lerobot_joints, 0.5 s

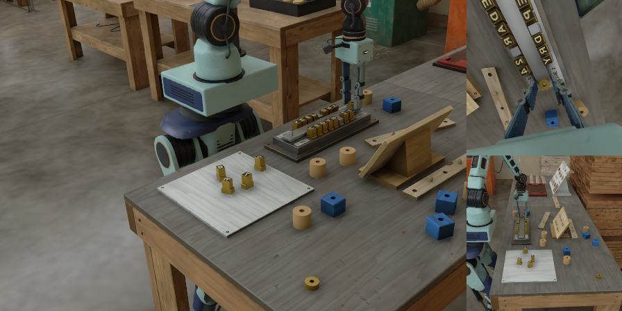R joints -78 27 -30 126 25 32 128, 265 302 66, 1 0 -100, -99 14 -1, 37. Torso joints 400. Base. Camera 1247 -875 704, -71 53 -47, 62 78 -7
{"j1.pos": -78.1, "j2.pos": 26.9, "j3.pos": -29.6, "j4.pos": 126.2, "j5.pos": 24.5, "j6.pos": 32.0, "j7.pos": 128.4, "grip.pos": 27, "t1.pos": 400.1, "forward.pos": 0.0, "left.pos": 0.0, "turn_left.pos": 0.0}

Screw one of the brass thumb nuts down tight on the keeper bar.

{"j1.pos": -70.8, "j2.pos": 25.3, "j3.pos": -21.2, "j4.pos": 126.6, "j5.pos": 16.8, "j6.pos": 30.3, "j7.pos": 101.5, "grip.pos": 27, "t1.pos": 400.1, "forward.pos": 0.0, "left.pos": 0.0, "turn_left.pos": 0.0}
